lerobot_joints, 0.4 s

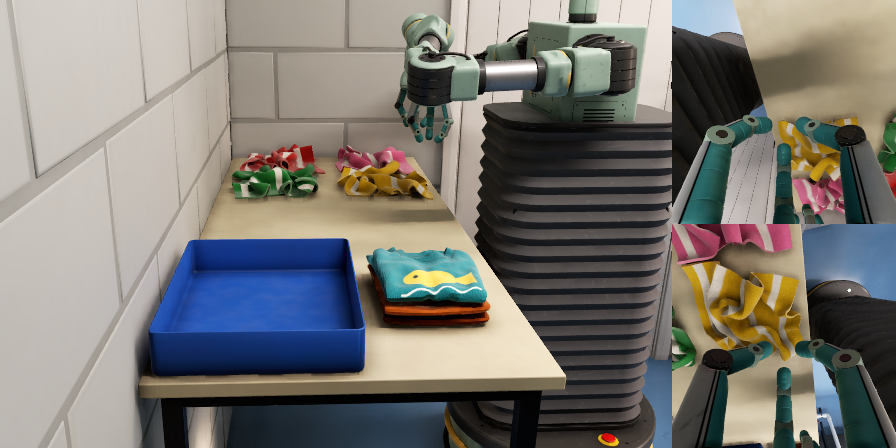R joints 68 48 -50 133 -155 160 51, 360 -234 184, 0 0 -100, -77 64 0, 31, tips 0 -24 146, 20 12 146, -20 12 146. L joints 86 7 -75 114 -136 132 77, 358 -37 186, 0 0 -100, 95 31 0, 31, tips 0 24 147, 20 -12 146, -20 -12 147. Torso joints 329. Base. Camera 671 1608 506, -5 -95 -31, -100 5 1
{"right_j1.pos": 67.9, "right_j2.pos": 48.0, "right_j3.pos": -49.6, "right_j4.pos": 133.4, "right_j5.pos": -154.9, "right_j6.pos": 159.5, "right_j7.pos": 51.2, "right_grip.pos": 22, "right_thumb_x.pos": 0.0, "right_thumb_y.pos": -23.7, "right_thumb_z.pos": 146.4, "right_index_x.pos": 20.3, "right_index_y.pos": 11.6, "right_index_z.pos": 146.4, "right_middle_x.pos": -20.1, "right_middle_y.pos": 11.7, "right_middle_z.pos": 146.4, "left_j1.pos": 85.6, "left_j2.pos": 6.5, "left_j3.pos": -75.5, "left_j4.pos": 114.3, "left_j5.pos": -136.5, "left_j6.pos": 131.8, "left_j7.pos": 77.4, "left_grip.pos": 22, "left_thumb_x.pos": 0.0, "left_thumb_y.pos": 23.9, "left_thumb_z.pos": 146.6, "left_index_x.pos": 20.4, "left_index_y.pos": -12.2, "left_index_z.pos": 146.3, "left_middle_x.pos": -20.5, "left_middle_y.pos": -11.6, "left_middle_z.pos": 146.5, "t1.pos": 329.5, "forward.pos": 0.0, "left.pos": 0.0, "turn_left.pos": 0.0}

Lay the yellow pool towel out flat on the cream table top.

{"right_j1.pos": 61.7, "right_j2.pos": 56.2, "right_j3.pos": -49.8, "right_j4.pos": 136.0, "right_j5.pos": -149.4, "right_j6.pos": 147.3, "right_j7.pos": 55.9, "right_grip.pos": 22, "right_thumb_x.pos": 0.0, "right_thumb_y.pos": -23.8, "right_thumb_z.pos": 146.1, "right_index_x.pos": 20.6, "right_index_y.pos": 11.8, "right_index_z.pos": 146.5, "right_middle_x.pos": -20.3, "right_middle_y.pos": 11.8, "right_middle_z.pos": 146.5, "left_j1.pos": 82.9, "left_j2.pos": -0.7, "left_j3.pos": -78.9, "left_j4.pos": 108.5, "left_j5.pos": -139.9, "left_j6.pos": 129.1, "left_j7.pos": 79.0, "left_grip.pos": 22, "left_thumb_x.pos": 0.0, "left_thumb_y.pos": 24.3, "left_thumb_z.pos": 146.8, "left_index_x.pos": 20.7, "left_index_y.pos": -12.4, "left_index_z.pos": 146.4, "left_middle_x.pos": -20.8, "left_middle_y.pos": -11.7, "left_middle_z.pos": 146.7, "t1.pos": 329.4, "forward.pos": -0.1, "left.pos": -0.1, "turn_left.pos": 0.0}
